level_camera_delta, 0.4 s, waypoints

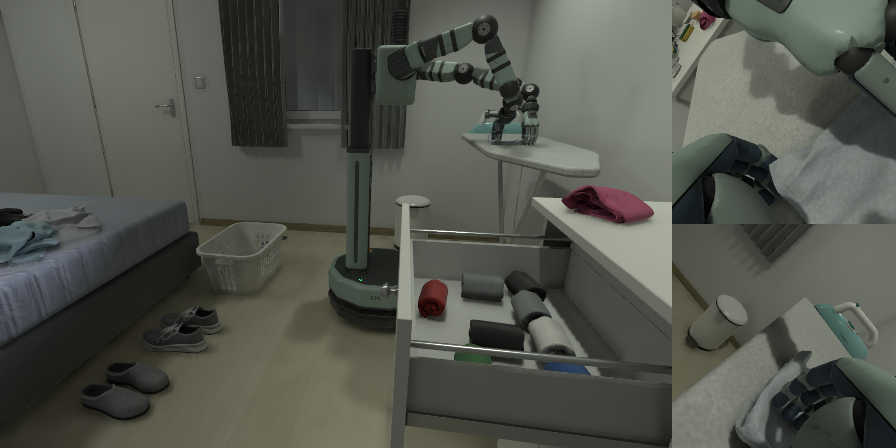R 671 166 1604, 3 98 17, 16 -18 97, 37, tips 13 14 105, 18 64 105, 3 63 105, -11 64 103. L 784 167 1583, 3 99 16, 15 -17 97, 36, tips 13 -15 104, 17 -64 105, 3 -63 105, -10 -64 102. Base. Camera 1066, 0 32 95, 100 0 0

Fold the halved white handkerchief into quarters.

R500452500t500500500i500500499m500500500r500500500 L499451500500500500501t500500500i500500500m500500500r500500500 B500500500
